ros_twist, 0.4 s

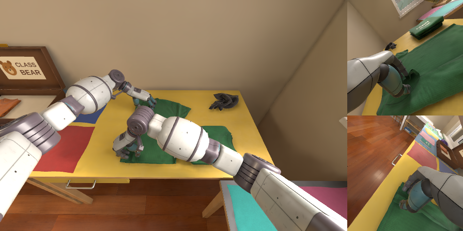R 531 204 776, 0 -14 -99, 0 99 -14, 32, tips 21 32 153, 30 85 154, 6 84 154. L 840 170 773, 0 -15 -99, 0 99 -15, 32, tips 21 -32 153, 30 -84 155, 6 -85 154. Base. Head 0 48. Camera 203 1 1422, 67 0 -74, 0 -100 0

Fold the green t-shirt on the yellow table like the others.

right_twist: {linear: {x: 0.000, y: -0.060, z: -0.002}, angular: {x: 0.00, y: 0.00, z: 0.00}}
right_gripper: {position: 0.033}
right_thumb: {thumb_x: 0.000, thumb_y: 0.000, thumb_z: 0.000}
right_index: {index_x: 0.000, index_y: 0.000, index_z: 0.000}
right_middle: {middle_x: 0.000, middle_y: 0.000, middle_z: 0.000}
left_twist: {linear: {x: 0.000, y: -0.105, z: -0.002}, angular: {x: 0.00, y: 0.00, z: 0.00}}
left_gripper: {position: 0.032}
left_thumb: {thumb_x: 0.000, thumb_y: 0.000, thumb_z: 0.000}
left_index: {index_x: 0.000, index_y: 0.000, index_z: 0.000}
left_middle: {middle_x: 0.000, middle_y: 0.000, middle_z: 0.000}
cmd_vel: {linear: {x: 0.000, y: 0.000}, angular: {z: 0.000}}
head: {pan: 0.00, tilt: 0.00}
